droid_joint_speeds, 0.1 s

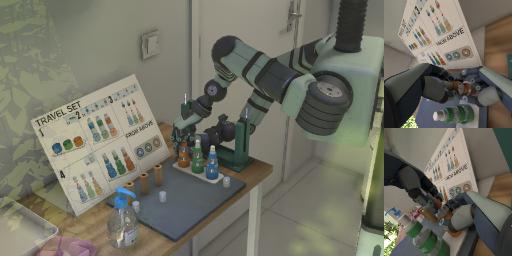R joints 60 30 51 69 -55 -12 -11, 514 -26 69, -6 100 -4, 100 6 0, 24, tips 10 21 104, 18 57 105, 2 57 104, -8 36 47. L joints 105 -21 50 75 72 4 39, 514 -24 102, 0 0 -100, -84 -54 0, 21, tips 12 -22 104, 20 -54 105, 5 -56 105, -8 -34 55. Torso joints 798. Base. Camera -63 1332 953, 33 -81 -48, -93 -37 0

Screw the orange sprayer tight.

[0.00, 0.00, 0.00, 0.00, 0.00, 0.00, 0.00, 0.88, 0.000, 0.000, 0.000, 0.000, 0.000, 0.000, 0.000, 0.000, 0.000, 0.000, 0.000, 0.000, 0.11, 0.17, -0.03, 0.38, -0.29, 0.26, -0.25, 0.96, 0.000, -0.010, 0.000, 0.000, 0.000, 0.000, 0.000, 0.010, 0.000, 0.000, 0.000, 0.000, 0.000, 0.000, 0.000, 0.00]
